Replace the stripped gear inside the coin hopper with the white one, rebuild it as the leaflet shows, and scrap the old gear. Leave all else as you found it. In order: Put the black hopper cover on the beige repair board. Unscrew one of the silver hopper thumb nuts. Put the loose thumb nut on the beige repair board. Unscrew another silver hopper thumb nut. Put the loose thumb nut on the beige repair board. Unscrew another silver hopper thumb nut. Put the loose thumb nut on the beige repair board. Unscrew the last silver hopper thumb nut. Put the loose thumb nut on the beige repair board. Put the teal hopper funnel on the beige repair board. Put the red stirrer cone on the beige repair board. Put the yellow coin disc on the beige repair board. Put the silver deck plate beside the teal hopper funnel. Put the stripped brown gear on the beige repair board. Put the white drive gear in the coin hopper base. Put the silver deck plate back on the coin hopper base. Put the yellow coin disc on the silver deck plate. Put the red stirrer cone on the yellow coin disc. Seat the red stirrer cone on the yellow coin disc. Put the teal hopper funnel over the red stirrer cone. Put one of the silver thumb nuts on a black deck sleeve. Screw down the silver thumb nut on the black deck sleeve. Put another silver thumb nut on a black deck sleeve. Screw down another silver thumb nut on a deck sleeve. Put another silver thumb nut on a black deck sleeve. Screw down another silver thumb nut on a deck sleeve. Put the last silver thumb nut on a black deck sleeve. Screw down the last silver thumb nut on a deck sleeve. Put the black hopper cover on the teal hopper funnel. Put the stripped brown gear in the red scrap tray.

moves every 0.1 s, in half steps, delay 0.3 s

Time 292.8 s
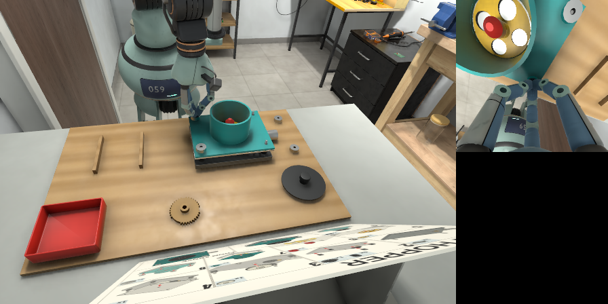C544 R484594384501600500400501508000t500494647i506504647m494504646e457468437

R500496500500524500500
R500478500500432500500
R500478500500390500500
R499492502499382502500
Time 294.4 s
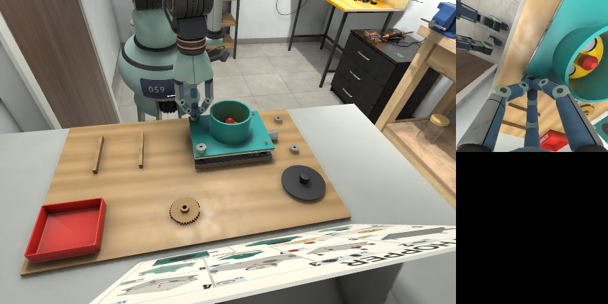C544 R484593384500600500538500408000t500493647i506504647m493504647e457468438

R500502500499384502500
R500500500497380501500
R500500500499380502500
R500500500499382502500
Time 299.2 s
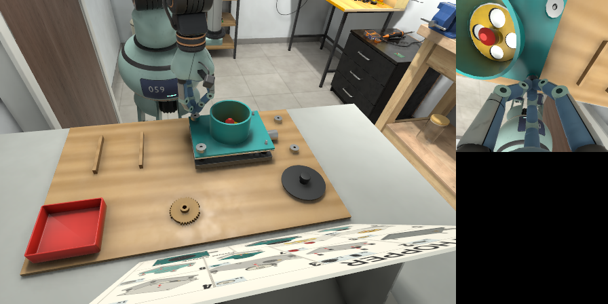C544 R484592384500600500402500482000t500493647i506504647m493504646e456467439

R500504500499380502500t500505498i494496497m505497498
R500504500499380502500
R500504500500382500500t500504498i494497497
R500506500500384500500
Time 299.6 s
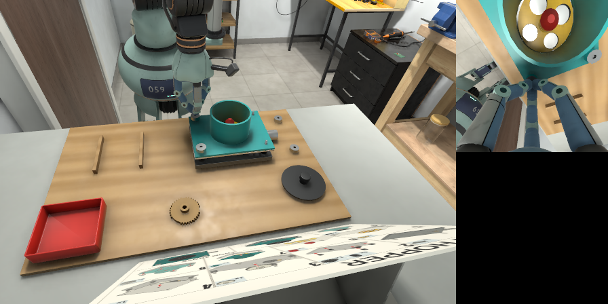C544 R484593384500600500453500412000t500493647i506504648m493504647e456467439

R500506500499382502500
R500504500499382502500
R500502500499382502500m505497497
R500500500499384502500
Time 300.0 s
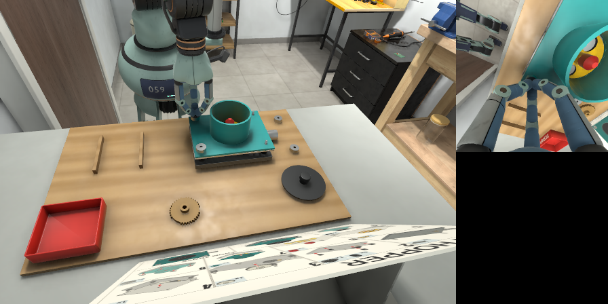C544 R484594384500600500539500408000t500493647i506504648m493504647e457468438

R500500500500382500500
R500500500500382500500
R500502500499382502500
R500500500499382502500
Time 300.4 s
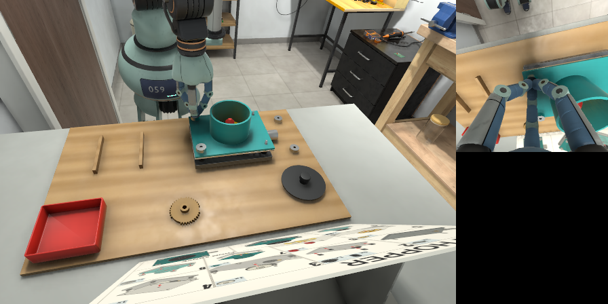C544 R484594384500600500592500462000t500493647i506504648m493504647e457468438

R500500500499380502500i495497496
R499500502497382501500
R499500502500382500500
R500500500500382500500
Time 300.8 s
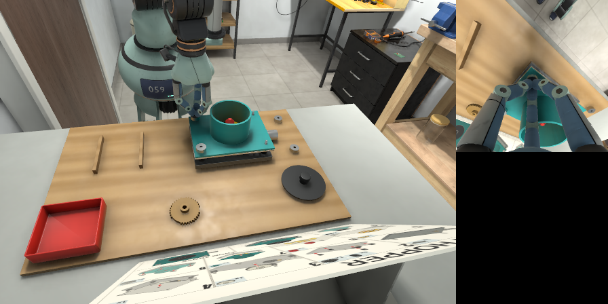C544 R484594384500600500582500558000t500493647i506504648m493504647e457468438

R501502498499384502500
R500502500499396502500
R500512500500480500500
R500522500501568498500t500503497
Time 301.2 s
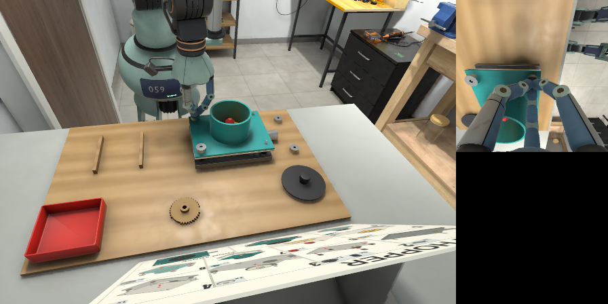C544 R484594384500600500518500598000t500493647i506504647m493504647e457468438

R500518500501610498500t500503498
R500518500500620500500t500506496i490495495m508495495
R500518500502620501500t500508497i490495495m509495495
R500518500503620499500
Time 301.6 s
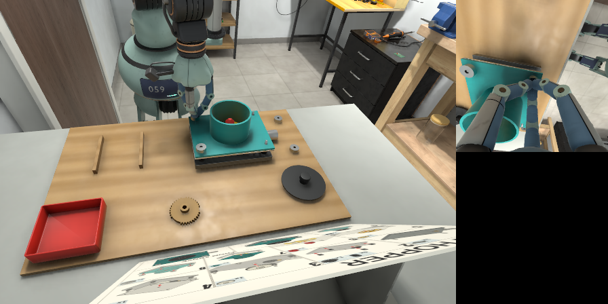C544 R484595384501600500533500594000t500493646i507504646m494504646e457468437

R500518500501622498500i490495495
R502518501501622498500
R502518501503618499500t500508497i489493495
R502518501503620499500
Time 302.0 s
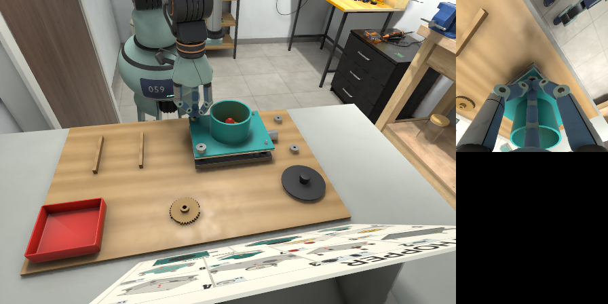C544 R484595384500600500594500533000t500494646i506504646m494504646e457468437

R504518499501620498500
R504518499501622498500m509494495
R503518499501620498500
R503518499501620498500
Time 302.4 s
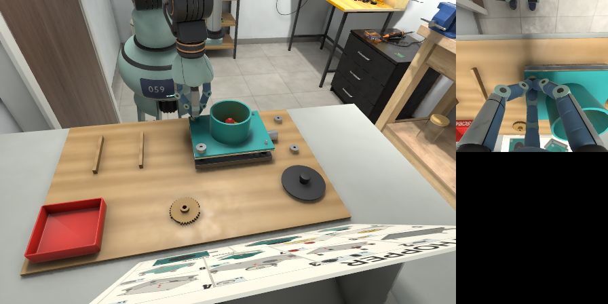C544 R484595384500600500585500448000t500494647i506504647m494504646e457468437

R503518499501620498500
R503518499501622498500
R503518499501622498500
R503518499501620498500
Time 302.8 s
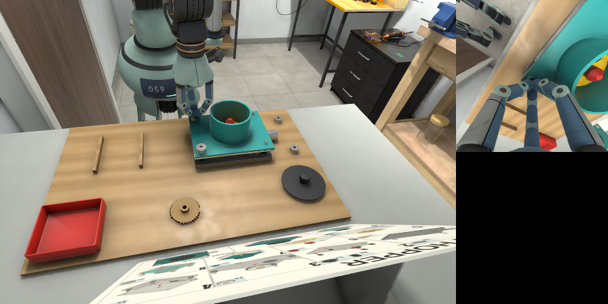C544 R484595384500600500524500403000t500494647i506504647m494504647e457468437

R503518497500620500500
R501518496500620500500
R501518498501622498500
R501518498501620498500
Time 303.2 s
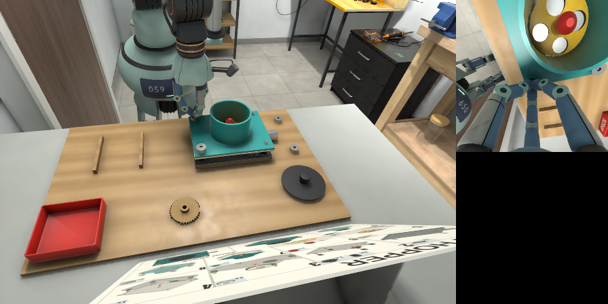C544 R484595384500600500431500427000t500494647i506504647m494504647e457468437

R501518498500620500500
R501518498502620501500
R501518498503620499500
R501518498501614498500
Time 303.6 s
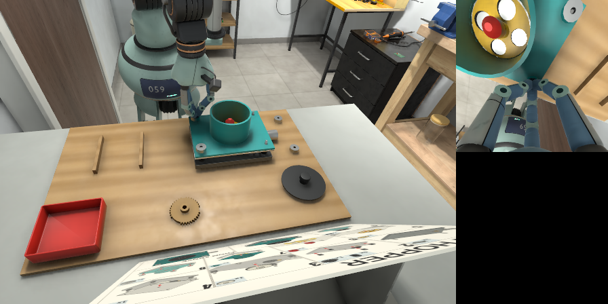C544 R484595384500600500400500509000t500494647i506504647m494504647e457468437

R500518500500572500500
hold
R500518500502506501500
hold
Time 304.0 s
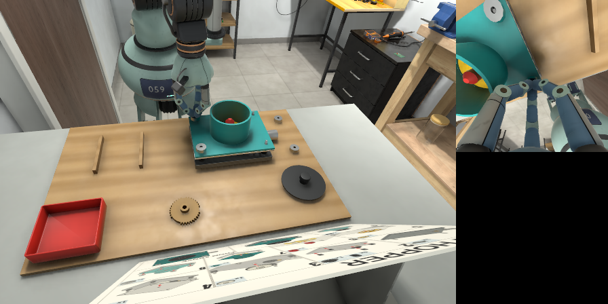C544 R484595384501600499432501573000t500494647i506504647m494504647e457468437

R500516500500494500500
R500496500500452500500
R500478500499406502500
R501478498499384502500
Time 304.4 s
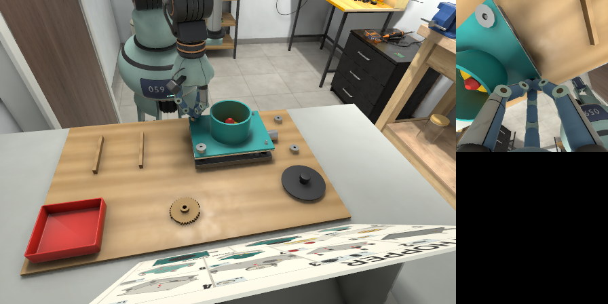C544 R484595384501600500433501574000t500494647i505504647m494504647e457468437

R500494500499384502500
R500504500500382500500
R500504500500380500500
R500504500499382502500
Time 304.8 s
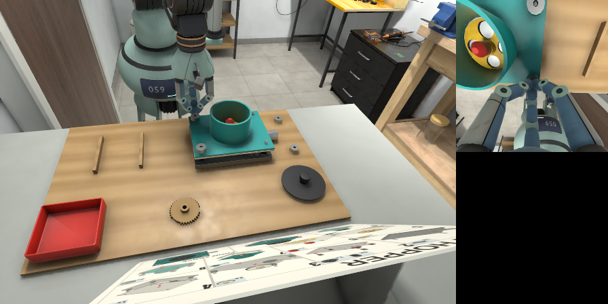C544 R484592384500600500401500516000t500494647i506504647m493504647e456467439

R500504500499382502500
R500504500500384500500t500505498i494496497m505497498
R500504500500382500500
R500504500499380502500t500504497m505497497
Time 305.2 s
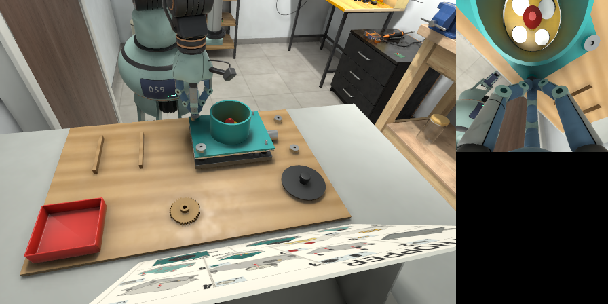C544 R484593384500600500434500425000t500494647i506504647m493504647e456467439

R500504500499382502500t500505497i494496496
R500504500500382500500
R500504500500380500500t500505498
R500504500499382502500i494497497
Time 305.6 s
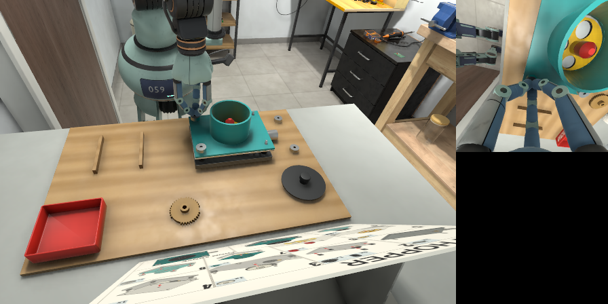C544 R484593384500600500506500400000t500493647i506504648m493504647e457468438

R500502500499382502500
R500500500499382502500
R500500500500382500500t500504497
R499500502500382500500
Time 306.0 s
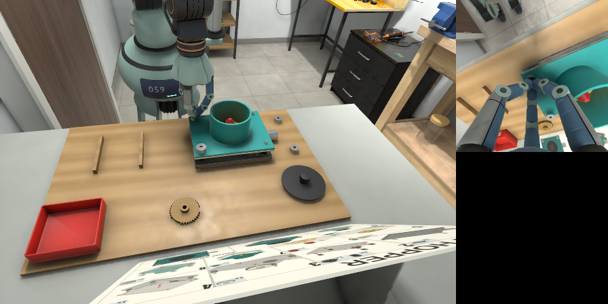C544 R484594384500600500587500452000t500493647i506504647m493504647e457468438

R500500500497382501500
R500500500497380501500
R500502500499398502500
R500512500500482500500
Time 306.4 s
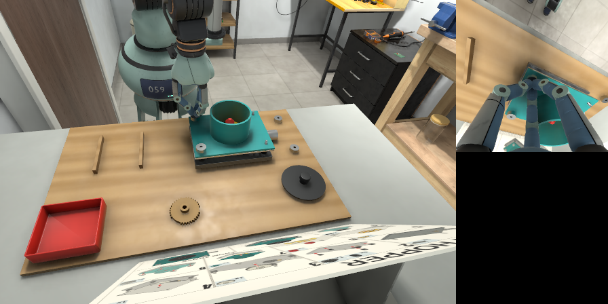C544 R484594384500600500596499527000t500493647i506504647m493504647e457468438

R500522500501570498500
R500518500501610498500
R500518500502620501500t500508496i491496495m509495495
R500518500503622499500i490495495
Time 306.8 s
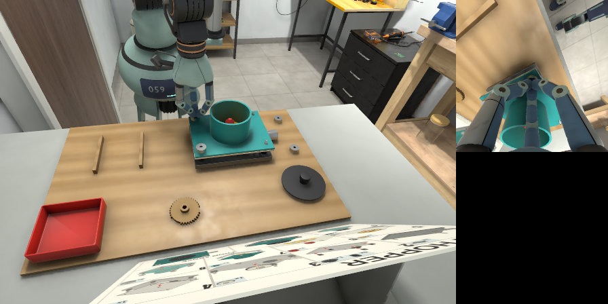C544 R484595384501600500585500553000t500493647i506503647m493504647e457468437

R500518500501620498500
R500518500501620498500t500509497
R502518501503620499500i490494495m509495495
R502518501503620499500
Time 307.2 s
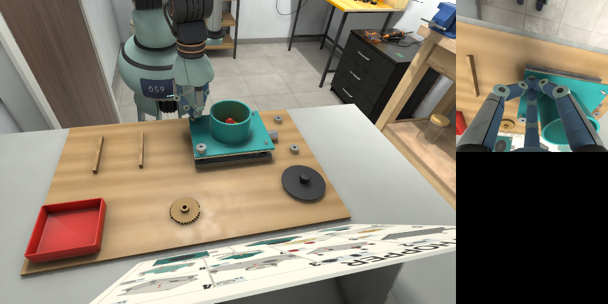C544 R484595384501600499595499468000t500493646i506503646m493504646e457468437

R503518499503620499500
R503520499501622498500
R503522499500622500500
R503522499500620500500
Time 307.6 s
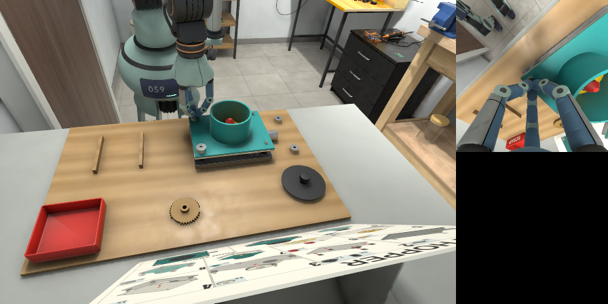C544 R484595384500600500535500406000t500494647i505504647m493504647e457468437

R503524499501622498500
R503526499501622498500
R503526499501620498500
R503526499503620499500m509494495
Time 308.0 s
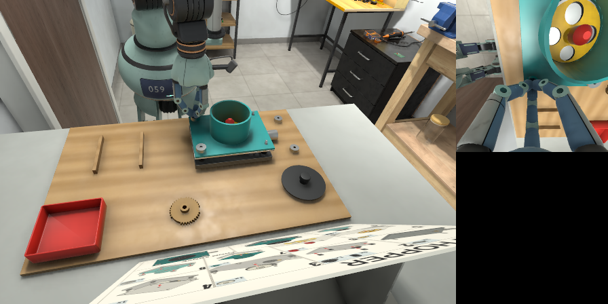C544 R484595384500600500448500415000t500494647i505504647m494504647e457468437

R501526498503620499500
R501526498502622501500
R501526498502622501500
R500526500503620499500
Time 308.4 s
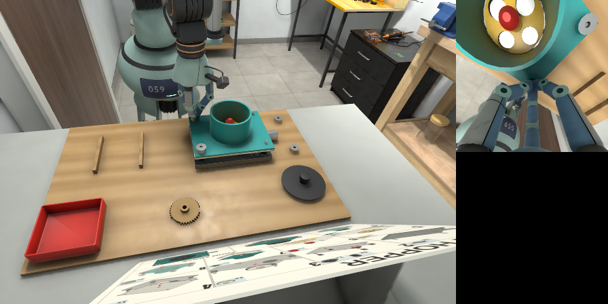C544 R484595384501600500401501486000t500495646i506503646m494505646e457468437

R500526500501612498500
R501526503502572501500
R501526503i489494495
R501526503502506501500
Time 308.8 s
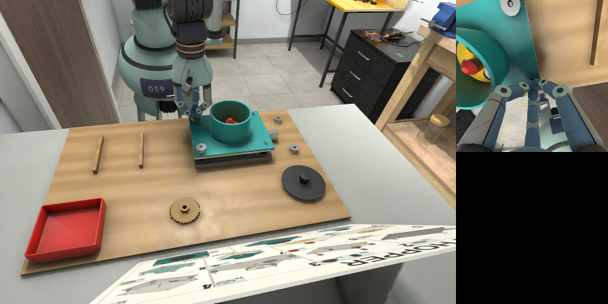C544 R484595383501600499426501567000t500495647i506503646m495505646e457468437

hold
R501524503
R501510503
R501492503
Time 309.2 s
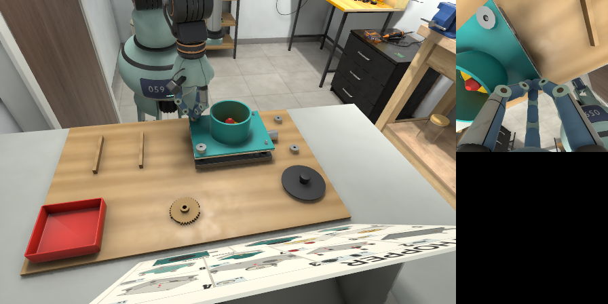C544 R484595384501600499434501575000t500494647i506503646m495505646e457468437

R499464502t500501498i495498497m503497497
R503436503500496500500t500490499i507504499m492503499
R522426509500476500500t500482499i515509499m485508500
R550430514500452500500t500484500i515509500m486508501
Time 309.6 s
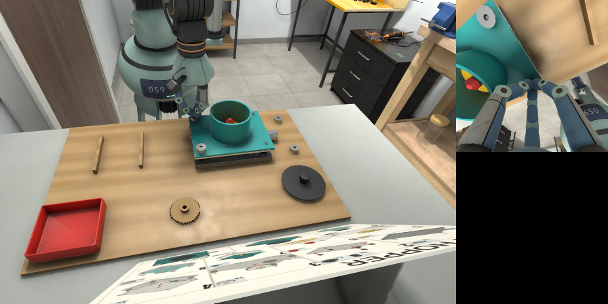C544 R484593384500600500434500575000t500493647i506503647m494505647e457468438

R579456522500428500500m490506501
R600486529500408500500
R607500533500400500500
R609502534500400500500
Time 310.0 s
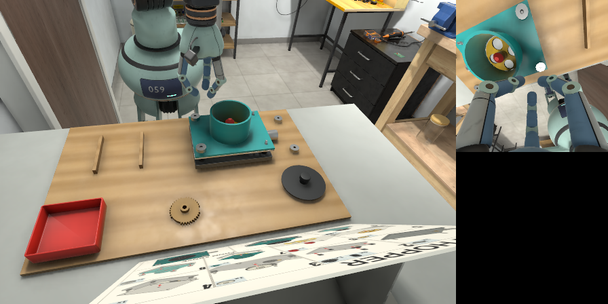C544 R492578386500600499417501555029t500476646i519511646m481511647e455464446

R609502532500400500500
R609508532500400500500
R604528530500398500500
R592550526500400500500
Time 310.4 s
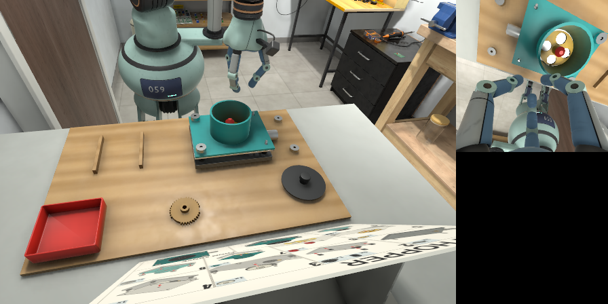C544 R515578393500600500401500484035t500475647i522512647m478513647e462466445

R571576521501404498500
R548592514501412498500
R525586506501446498500
R509570503
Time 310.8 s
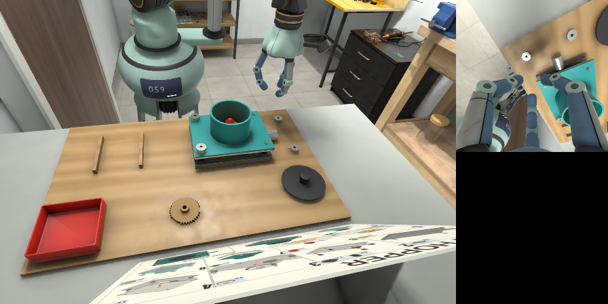C544 R538588400499600500448500415035t500475647i522513647m478513647e479474440

R502540501
hold
hold
hold
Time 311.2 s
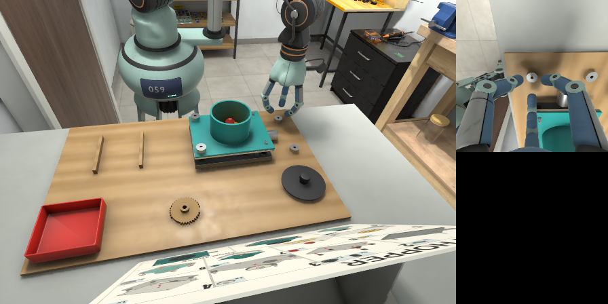C544 R541602401500600501469500405035t500475647i522513647m478513647e486480436

R500518500
R500534500
R500532500
R500522500
